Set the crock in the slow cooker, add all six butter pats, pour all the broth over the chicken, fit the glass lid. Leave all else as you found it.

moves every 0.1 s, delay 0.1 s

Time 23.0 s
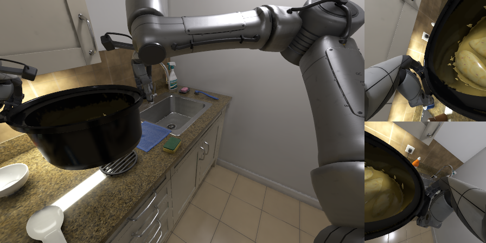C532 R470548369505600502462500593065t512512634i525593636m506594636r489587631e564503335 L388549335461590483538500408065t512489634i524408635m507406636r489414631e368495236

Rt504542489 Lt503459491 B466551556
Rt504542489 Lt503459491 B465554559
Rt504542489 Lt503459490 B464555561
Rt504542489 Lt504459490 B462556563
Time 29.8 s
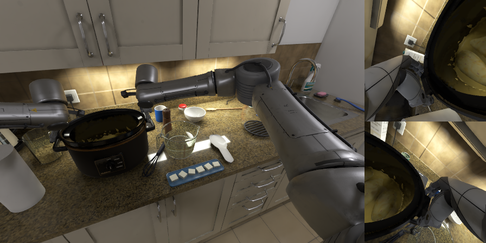C532 R458593408505600501463501593065t512512634i525593636m507594636r489587631e551533350 L376594374461590483538499407065t512488634i525408635m507406636r489414631e377522275

R502499498t504542489e493505501 L502500496t504459490e503507507
R502498497t504542489e493504501 L502500497t504459490e503507507
R502499497t504542489e493505501 L502501497t503459490e502507506
Rt503541489e494504501 Lt504459490e503507505
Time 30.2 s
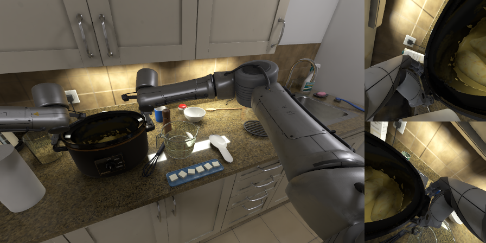C532 R458595408504600502463500593065t512513634i525594636m507595636r489587631e550534351 L376595375461590484538500407065t512488634i524408635m507406635r489414631e377523276

Rt503541490 Lt503459490
Rt503541490 Lt503459490
Rt503541490 Lt503459490
R501493498t503541490 L502494499t503459490
Rt503541490 Lt503459490
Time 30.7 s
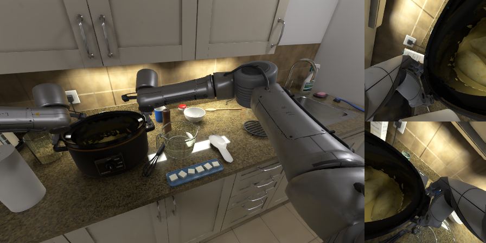C532 R458595409505600502463500593065t512513634i525594636m507595636r489587631e550534351 L376595376461590484538499407065t512488634i524408635m507406635r489414631e377523277

Rt503541489 L502494498t503458490
Rt503541490 Lt503458490
R502492497t503541490 L503493498t503458490
Rt503541490 Lt503458490
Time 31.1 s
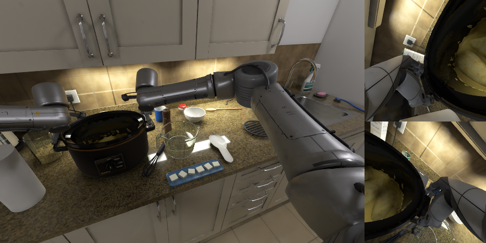C532 R458594408505600502463500593065t512512634i525594636m507595636r489587631e550534350 L376595375461591483537499407065t512488634i524408635m507406635r489414631e378523276

Rt503541490 Lt503458490
Rt503541490 L503493497t503458490
Rt503541490 Lt503458490
R502492497t503541490 L503492497t503458490
Rt503541490 Lt503458490
Rt503541490 Lt503458490
Rt503541490 Lt503458490
R502497497t502528496i499483499m500489499 L502497497500500500500t501472496i499517499m499510499
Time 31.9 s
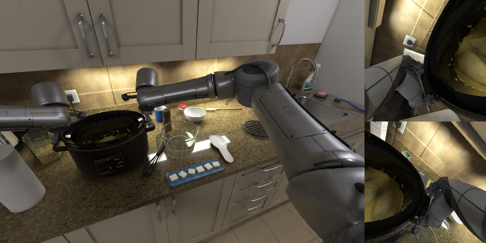C532 R458594408505600502463500593065t512512634i525594636m507595636r489587631e551533350 L376595375461591483537499407065t512488634i524408635m507406635r489414631e378523276

Rt500507500i500496500m500497500 Lt500493500i500504500m500502500
R502497497t500499500i500501500m500501500 Lt500501500i500499500m500499500
Rr500501500 Lr500499500
Rr500502500 Li499500500r500498500
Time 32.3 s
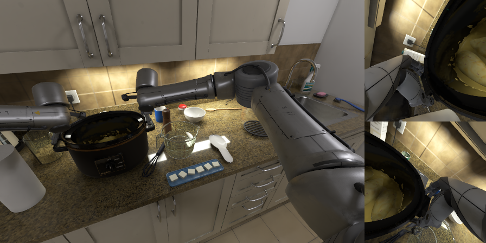C532 R458594408504600502463500593070t512511634i525597635m507597636r489587631e550534351 L376595376461591483538499407070t512490634i525405635m507404636r489414631e377523277

Rt500499500i499500500m500500499 Lt500501500i500501500m500499500
Rt499496499i500502500m500503499r500504500 Lt499504499i500499500m500497500r500496500
Rt499493499i500507500m500507500r500509500 Lt499507499i500495500m500493500r500490500
Rt498490499i500511500m500510500r500511500 Lt499509500i500491500m499491500r500488500
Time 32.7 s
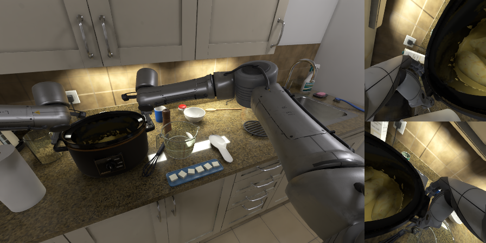C532 R458594409505600502463500593077t511507634i525600636m507601635r489593631e550534351 L376595376461591483537499407077t511494634i524402635m507400636r489408631e377523277

Rt498490500i500510500m500509500r500511500 Lt499509500i501489500m499490500r500488500
Rt499494500i500504500m500504500 Lt499505500i501494500m500495500
Rt500498500i500499500 Li500499500r500496500
Ri500497500m500498500 Li500503500m500502499
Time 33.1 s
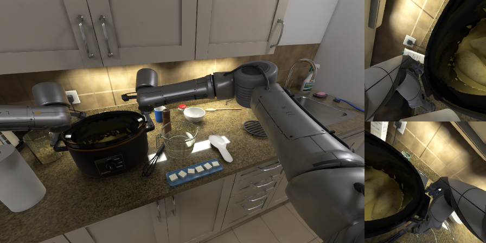C532 R458594409505600502463500593095t510498633i525609636m507609635r489604631e549534351 L376595376461591483537499407094t510502634i525392635m507391636r489396631e377524278

Rt500501500i500498500m500497500 Lt500499500i500503500
Ri500498500 Li500503500m500502500
Ri500498500m500497500 Lm500502500
R501500499i500497500 L500500498m500503500
R501503499 L500504497m500502500
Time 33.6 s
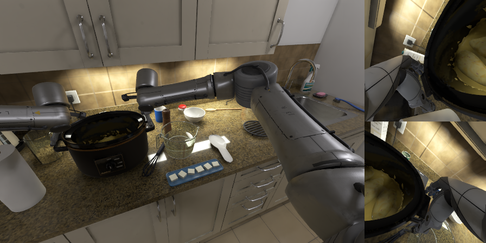C532 R458594409505600502463500593090t510498633i525605636m507605635r489604631e549534351 L376595376461591483537499407090t510501634i525396635m507395635r489396631e377524278

R500505499 L500506496
R500503499 L500504497
L501502498500500501500
R501499499 L501500499
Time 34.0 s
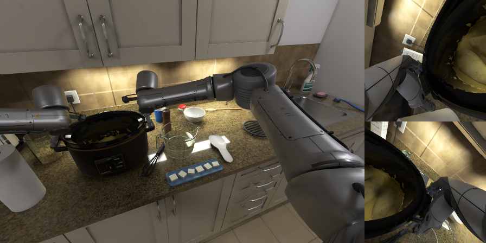C532 R458596409505600502463500593089t510498633i525603636m507604635r489604631e549535352 L375597375461591484538499407089t510501634i524396635m507396635r489396631e377525277

R501496499 L501496499
R501488499 L501488499
R501478499 L501478499i501501501
R501469498 L501468498
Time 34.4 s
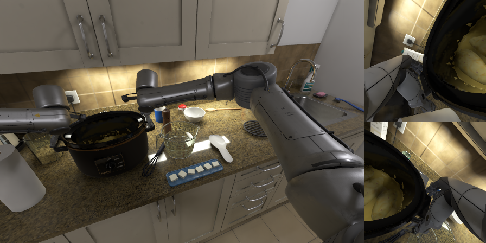C532 R458593409505600502463500593089t510498633i525603636m507604635r489604631e550533351 L375594375460590483538499407089t510501634i525396635m507396635r489396631e377522276

R501465498 L501465498e506485498
R501470498 L501470498e506487500
R500479499 L501479499i500500499e505493501
R500490500 L500489500
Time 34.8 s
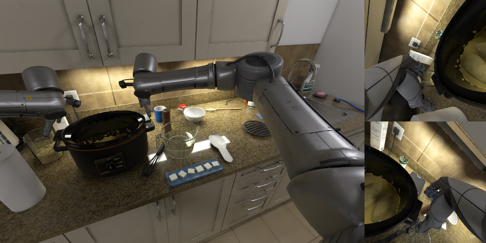C532 R458580409504600502463500593089t510498633i525603636m507604635r489604631e549527350 L375581375460590484537500407089t510501634i525397636m507396635r489396631e378516275

R500497499 L500497500500500500500
L500499499
hold
hold
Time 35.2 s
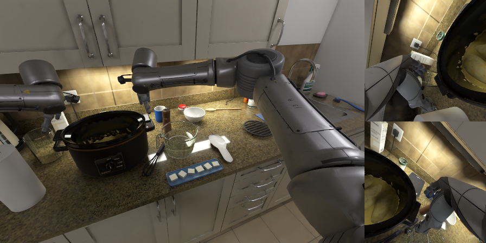C532 R458579409505600502463500593089t510499633i525603636m507604635r489604631e549527350 L375579375460590484537499407089t510501634i525397635m507396635r489396631e378516274

hold
R500499498 L500500500
R500499498
R500499498
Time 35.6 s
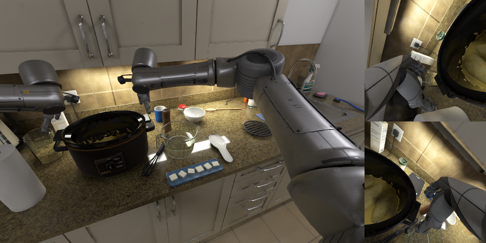C532 R457578409505600502463500593089t510499633i525603636m507604635r489604631e549527350 L375580376460590484537500407089t510501634i525397635m507396635r489396631e378516275

hold
hold
hold
Rt500499500i499501500m499497500
Rt500497501i497504500m499477495r499488499
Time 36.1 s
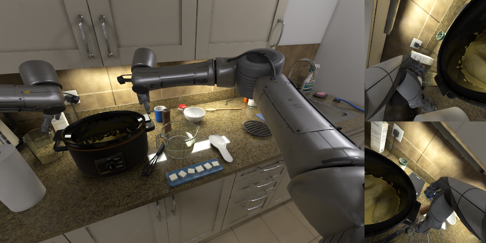C532 R457578409505600502463500593089t510498633i525604636m507604635r489604631e549527350 L375580376460590484537500407089t510501634i525397635m507396635r489396631e378516275

Rt499494500i494506499m499457479r499462489
Rt499494500i493507499m500452455r500446464
Rt499495499m501471456r501457449
Rm501489475r502482457
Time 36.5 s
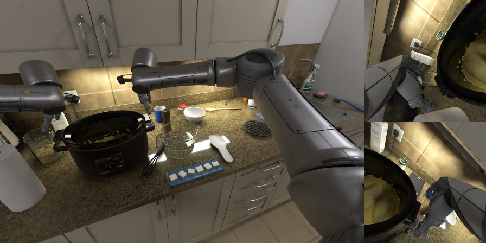C532 R457578408505600502463500593074t509491633i517612634m506549592r488546595e549527350 L375580376460590484537500407089t510501634i525397635m507396635r489396631e378516275

Ri499500500m501497492
Rm500499495r500500492
Rt500501500i499496501r500500497
R516503494t501504501i500492501m500500497e512499500 L497496484501501498500
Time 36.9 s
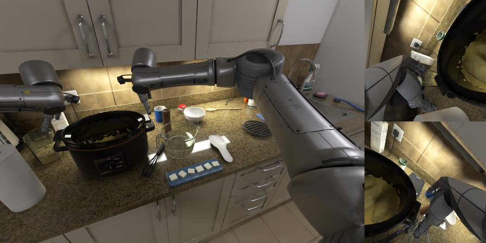C532 R457578409505600502463500593072t509490633i516611635m507547581r489543572e549527350 L375580376460590484537500407089t510501634i525397635m507396635r489396631e378516275

R536508487500501500500t501507501i500489501 L493492465502502494500
R548511483t501509500i500490500 L491488452503503492500
R550513482499502501500t502510500i500490500 L491488449503504492500
R550516484499502501500t502510500i500490500 L490489451502504492500e476495451
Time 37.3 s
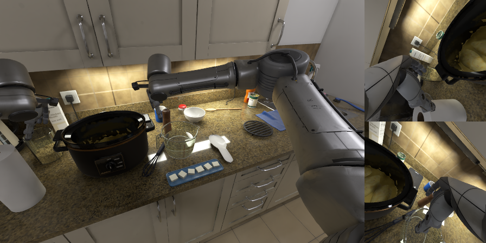C532 R475584403504600502465499594054t510501634i516597635m507547580r489544571e568527348 L371576358468594489533500406089t510501634i525397635m507396635r489396631e365513255

R548519486499502501500t502510500i500490500 L490491453501503491500
R548522486499502500500t502510500i500490500e541506488 L490491453501503491500
R547522485499503500500t502510500i500490500e540505486 L489490452502503491500
R547520484499503501500t502510500i500495500 L489489451502503492500
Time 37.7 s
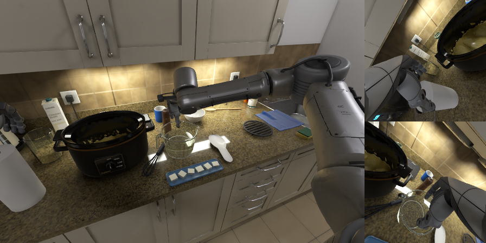C532 R496593396503600502468499595035t513514634i516583636m507547580r489544571e588530342 L367573338480598494528500404089t510501634i525397635m507396635r489396631e356513231

R547520484499503501500t499500500i500499500 L490489450502504492500
R546522485t500509499i501488498m500500498r500500498 L490490451502504491500
R544525486499502500500t500498500i500497500m500501500r500499500 L490490453502503491500
R542529487499503501500t500501500m500500501r500500501 L490491457501503492500
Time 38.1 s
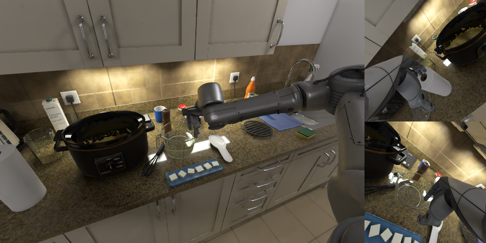C532 R516603390502600501472499596024t514521634i517575635m507547579r489543570e605534334 L363569318492600499523500403089t510501634i525397635m507396635r489396631e353516206

R540532488t500502501m500500501r500500501 L491492462501503494500
R538534488499502500500t501515498i501488497m500500499r500501498 L495494470501502495500
R536536488499502500500t501502500i500501500m500500499r500500499e518509485 L497496480500501496500
R530536491t500498500m500500501r500500501e513509489 L498497490
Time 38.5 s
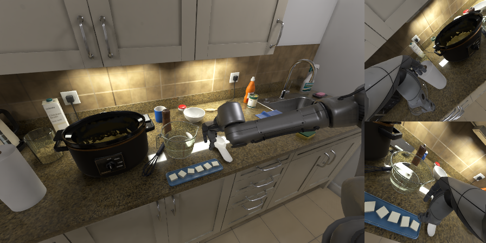C532 R532618385501600500475500597016t515527633i517572634m507547579r489544570e616539326 L360566305499600500520501402089t510501634i525397635m507396635r489396631e354520191

R524535493500501501500i499507501m500500501r500500501 L499498496
R516528495
R508519497 L501499499500500500500
R502510498
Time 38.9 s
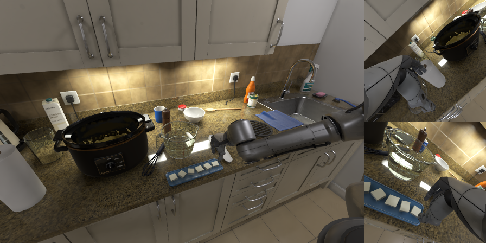C532 R540631383500600500476500597024t514522634i516579635m507547580r489544571e620543323 L360566304500600500519500402089t510501634i525397635m507396635r489396631e354520190

R500503498
L500500499
hold
hold
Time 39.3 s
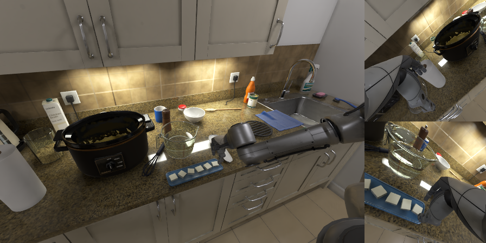C532 R540632383500600500476500597024t514522634i516579635m507547580r489544571e620544323 L360566304500600500520500402089t510501634i525397635m507396635r489396631e355520190

hold
hold
R500499500 L500499499
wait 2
R501509499500502500500t500501500
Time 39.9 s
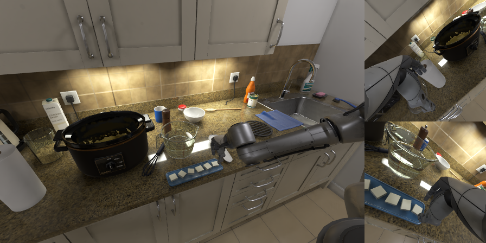C532 R540632383500600500476500597024t514522634i516579635m507547580r489544571e620544323 L359566304500600500519500402089t510501634i525397635m507396635r489396631e355520190

R501518499500503500500
R501518499500503500500t500503500i500498500m500500498r500500499
R500515499t500501500i500499500m499500500r500499500
R500511499t500501500i500499500m500500501r500500501
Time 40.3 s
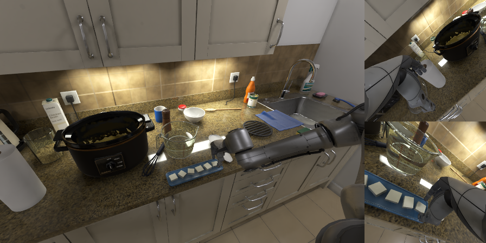C532 R540639383500600500479500598022t514524634i516578635m507547579r489543571e618549325 L359566304500600500519500402089t510501634i525397635m507396635r489396631e355520190

R500507499t500502500i500498500m500500499r500500499
Rt499500500i500499500m500500501r500501500
R501500499t500502500i500498500m500500499r500500499
Rt500502500i500498500m500500498r500500498
Rm500500497
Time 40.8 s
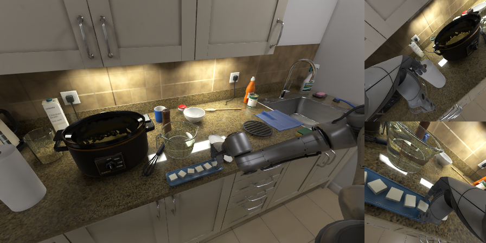C532 R540641383500600500479500598020t514526634i517577635m507547579r489544570e618550326 L360566304500600500519500402089t510501634i525397635m507396635r489396631e355520190

Rt500502500i500497500r500500498
Rt500502500m500500499
Ri500498500
Rt500502500i500497500m500500499
Rt500502500
Rt500503499
